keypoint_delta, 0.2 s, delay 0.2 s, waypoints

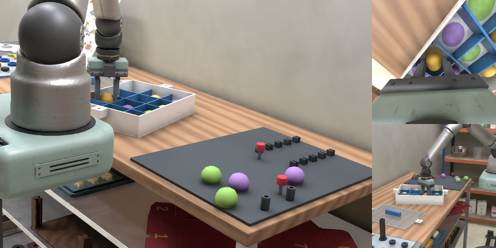R -194 456 1566, 0 100 0, 96 0 27, 39. Base. Camera 499, 3 31 95, 100 -8 0

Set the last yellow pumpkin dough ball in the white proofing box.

R500522500490500498510500502 B500500500
